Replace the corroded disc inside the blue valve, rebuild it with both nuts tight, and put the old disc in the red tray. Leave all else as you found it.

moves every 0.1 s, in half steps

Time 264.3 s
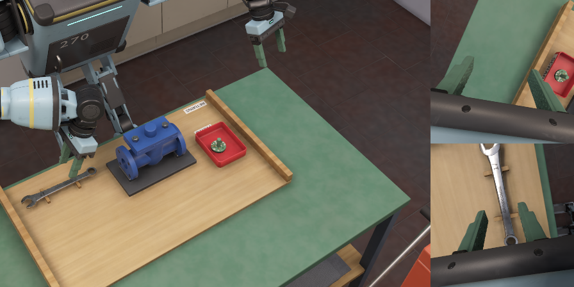C549 R421816496467592478443500582046e364752498 L559780575530592474435500424080e551752662

R484546489e487516498
R486546488e487514498
R488540490
R490534492
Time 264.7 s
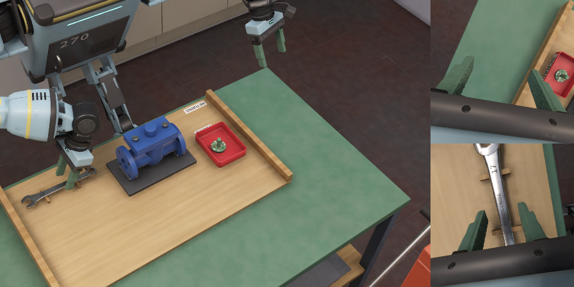C549 R418826494467592478443500582046e361756498 L559780575530592474435500424080e551752662

R493524495
R493516497
hold
hold
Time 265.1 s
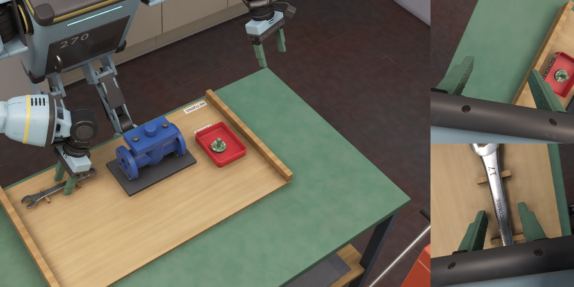C549 R416830493468592478443500582046e360758498 L559779575530592474435500424080e551752662

R500500500500500500460
R500500500500500500460
R500500500500500500460
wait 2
R500500500500500500461
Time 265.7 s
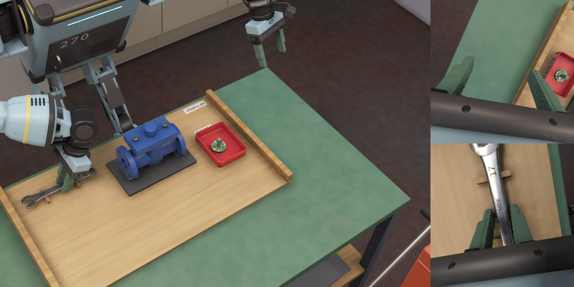C549 R416830493468592478443500582018e360758498 L559780575530592474435500424080e551752662

hold
hold
hold
R500492500
R500482500
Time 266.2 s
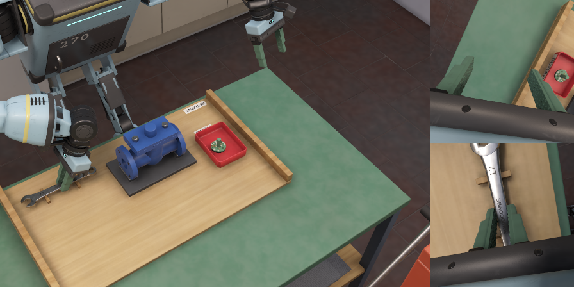C549 R416829493468592478443500582017e360758498 L559780575530592474435500424080e551752662

R502474500
R502472500
R500474500
R500480500
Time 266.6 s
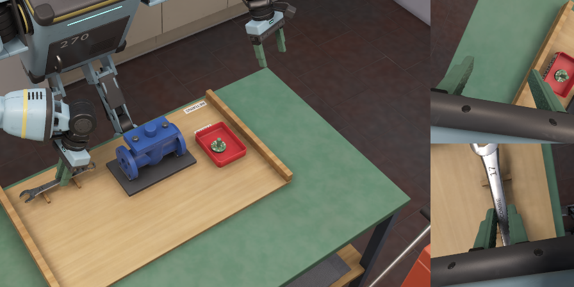C549 R416823493468592478443500582017e359756498 L559780575530592474435500424080e551752662

R500488500
hold
hold
hold
R502496502500494500500
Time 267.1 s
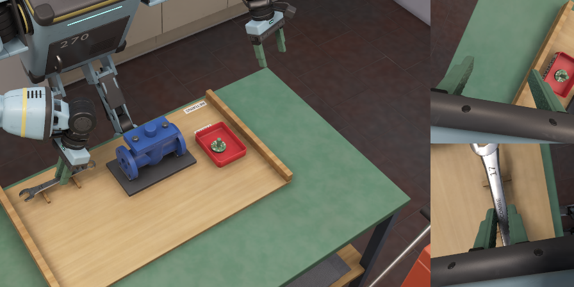C549 R416822493468592478443500582017e359755498 L559780575530592474435500424080e551752662

R505490503500486500500
R505486505500478500500
R505486507500472500500
R508484509500470500500e492484502
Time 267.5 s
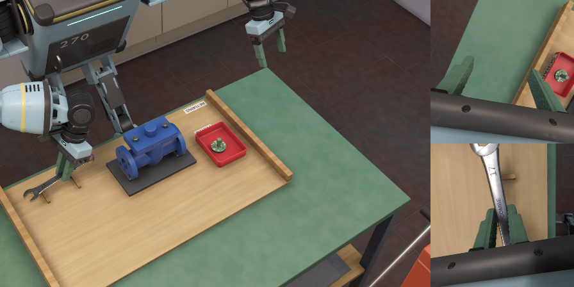C549 R418820494473592472429500570017e358754498 L559780575530592474435500424080e551752662

R508482509500466500500e493480503
R508480509500464502500
R510480508500464502500
R510482510500464500500
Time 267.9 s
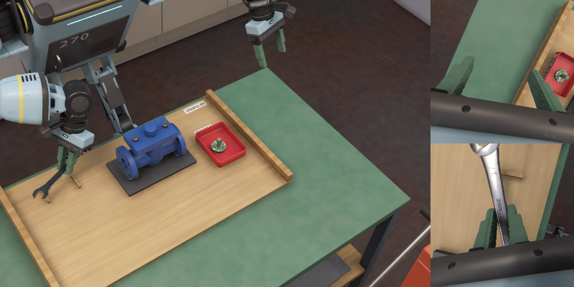C549 R420815496481592466412499548017e357750499 L559780575530592474435500424080e551752662

R510480510500464500500
R510480510500464500500
R508480511500464500500
R508480511500464500500
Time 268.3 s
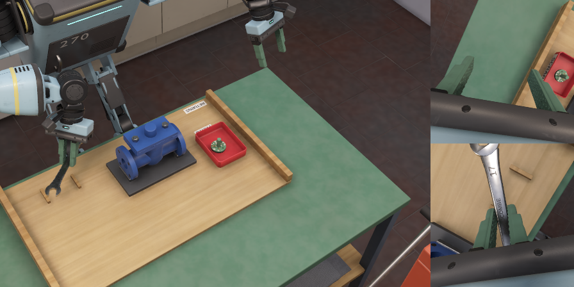C549 R422811498491592462402499521017e354749500 L559780575530592474435500424080e551752662

R510480510500464500500
R510480510500464500500
R510480512500464500500e483484505
R510480512500464500500
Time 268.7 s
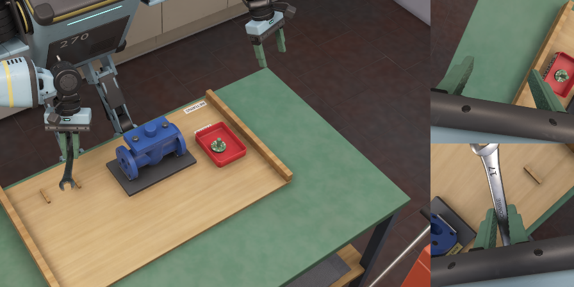C549 R424807501502592461400499493017e350747501 L559780575530592474435500424080e551752662

R509480513500464500500
R509480513500464500500
R510482512500464500500
R510482512500466500500
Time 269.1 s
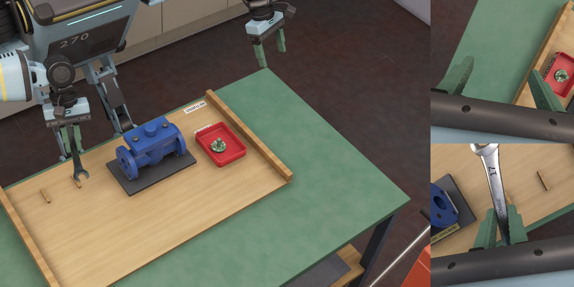C549 R426803503513592463406499466017e346746502 L559780575530592474435500424080e551752662

R509480513502464500500
R509480515502464500500
R509480513500464500500
R509480513500464500500e485492507
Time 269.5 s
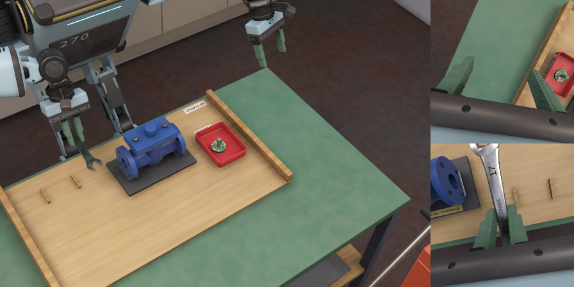C549 R428798506523592468419500441017e342746503 L559780575530592474435500424080e551752662

R510480512500464500500
R509480515500464500500
R509480515500464500500
R509482515500464500500
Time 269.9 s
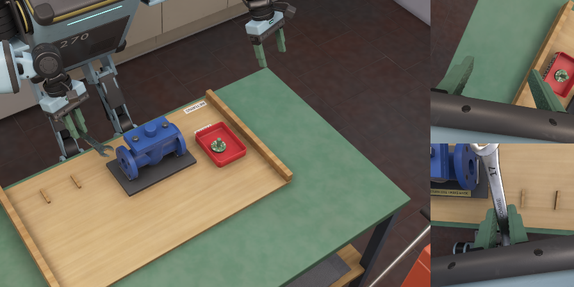C549 R430794510530592476439499421017e339745504 L559780575530592474435500424080e551752662

R509482515500464500500
R509486515500466500500
R509492517500468500500
R509502515500472500500e498500500
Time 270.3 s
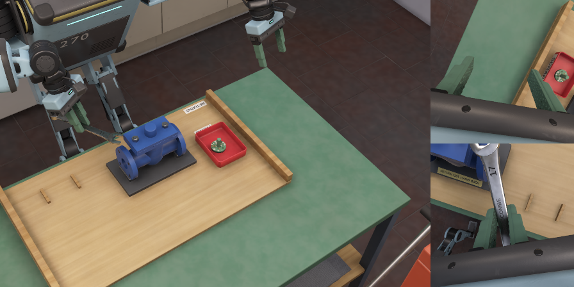C549 R432792513535592484461499408017e338745504 L559780575530592474435500424080e551752662

R507512513502478500500e498502500
R508520509502486498500
R509524506500492500500
R513522502
